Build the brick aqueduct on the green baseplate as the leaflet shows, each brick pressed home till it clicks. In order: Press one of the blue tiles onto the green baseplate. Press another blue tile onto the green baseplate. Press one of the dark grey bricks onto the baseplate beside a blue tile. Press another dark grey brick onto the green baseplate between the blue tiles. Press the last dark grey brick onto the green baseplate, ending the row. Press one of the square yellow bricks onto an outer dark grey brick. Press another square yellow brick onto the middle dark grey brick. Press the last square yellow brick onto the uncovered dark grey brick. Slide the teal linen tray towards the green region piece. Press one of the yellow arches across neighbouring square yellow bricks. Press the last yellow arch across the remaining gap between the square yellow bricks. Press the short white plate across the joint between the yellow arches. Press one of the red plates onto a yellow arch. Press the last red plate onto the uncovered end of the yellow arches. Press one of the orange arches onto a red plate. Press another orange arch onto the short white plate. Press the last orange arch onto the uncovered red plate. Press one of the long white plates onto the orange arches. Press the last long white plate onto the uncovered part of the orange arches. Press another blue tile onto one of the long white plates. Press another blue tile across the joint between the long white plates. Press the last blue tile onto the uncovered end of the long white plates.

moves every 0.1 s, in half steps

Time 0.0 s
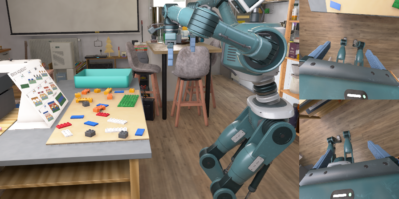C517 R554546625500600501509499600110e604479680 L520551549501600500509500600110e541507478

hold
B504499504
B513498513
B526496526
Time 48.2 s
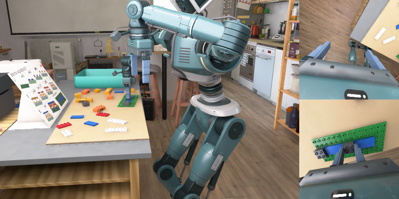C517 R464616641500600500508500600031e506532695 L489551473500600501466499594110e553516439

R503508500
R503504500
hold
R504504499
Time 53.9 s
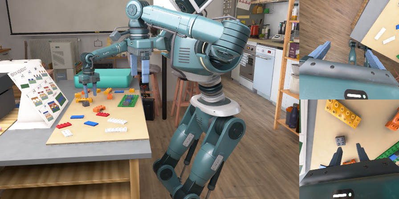C517 R409609624501600500573500568044e469540670 L489551473500600500466500594110e553516439

R451524484501520502500
R467524490500514503500
R485516496
hold
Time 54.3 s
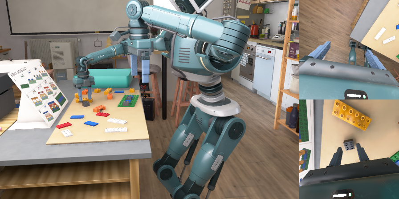C517 R403613622500600500579500562044e464542663 L489551473500600500466500594110e553516439

R500500500500500500500
hold
hold
R502514499500498500500
R505528496
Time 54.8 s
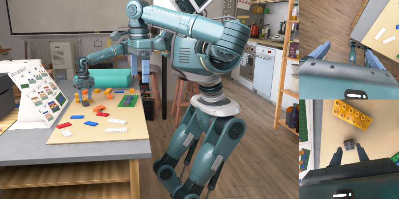C517 R404614622500600500578500562044e464543663 L489551473500600501466499594110e553516439

R505532496
R502524499
R499512498
hold
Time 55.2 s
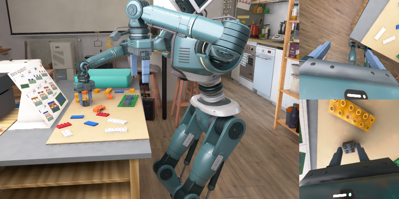C517 R404619622500600500578500562044e464545662 L489551473500600501466499594110e553516439

hold
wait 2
R500500500500500500460
R500500500500500500460
R500500500500500500460
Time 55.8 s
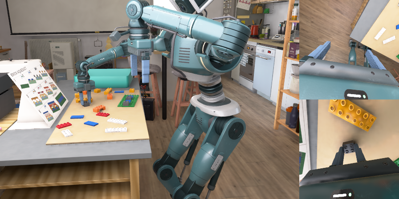C517 R404619621500600500578500562031e464545662 L489551473500600501466499594110e553516439

hold
R501498502500498500500
R506488505500496500500
R517476512500494500500
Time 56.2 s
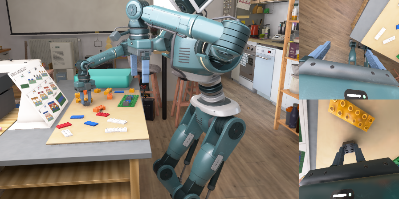C517 R406616623500600500577500564031e465544665 L489551473500600501466499594110e553516439

R539470528500486500500
R561470545500476500500
R576472555500470500500
R583476561500468500500
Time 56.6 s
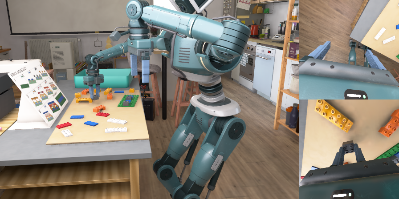C517 R418611631499600500565501576031e474541675 L489551473500600501466499594110e553516439

R584482562500468500500
R587488563502468499500
R587492563502468499500
R587494563502468499500
